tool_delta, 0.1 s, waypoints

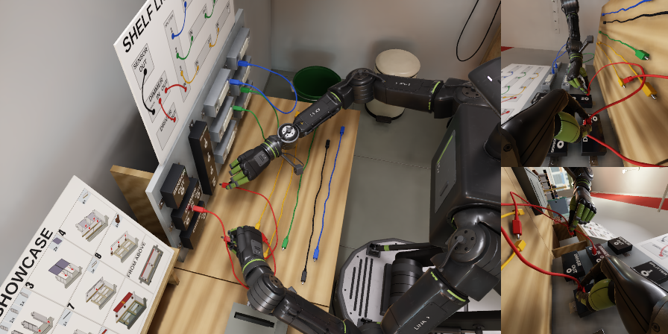R -106 968 658, -79 58 -18, -24 -57 -79, 1, tips 14 35 124, 16 57 126, 6 45 62, -10 43 55, -22 42 51. L -93 947 465, -66 63 41, -31 27 -91, 0, tips 12 -36 124, 16 -58 126, 7 -45 62, -10 -43 56, -22 -42 51. Base. Camera 1066, -4 80 60, 100 5 0

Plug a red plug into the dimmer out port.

R499501501500500500499t501516495i503484494m500500500r499500500l500500500 L500500499500500500501t505482494i503519493m500500500r500500500l501501500 B500500500
